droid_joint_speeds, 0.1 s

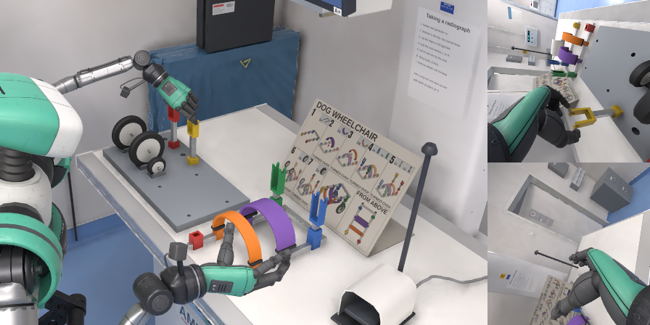R joints 11 47 22 137 -128 48 -64, 510 -249 344, 59 80 11, 80 -56 -21, 96, tips 15 -12 123, 21 106 124, 4 106 125, -13 107 122, -28 104 102. L joints 119 100 -97 88 121 -65 -97, 480 552 192, 56 22 -80, -37 93 0, 31, tips 15 -15 124, 15 -78 125, 7 -44 74, -10 -40 66, -22 -39 59. Torso joints 216. Base. Camera 276 -1116 1066, 19 83 -52, 98 -19 5

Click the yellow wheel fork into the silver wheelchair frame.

[0.00, 0.00, 0.00, 0.00, 0.00, 0.00, 0.00, 0.00, 0.000, 0.000, 0.000, 0.000, 0.000, 0.000, 0.000, 0.000, 0.000, 0.000, 0.000, 0.000, 0.000, 0.000, 0.000, -0.02, -0.01, -0.02, 0.00, 0.02, 0.04, -0.03, 0.67, 0.000, 0.000, 0.000, 0.000, 0.000, 0.000, 0.000, 0.000, 0.000, 0.000, 0.000, 0.000, 0.000, 0.000, 0.000, 0.000, 0.000, 0.000, 0.00]
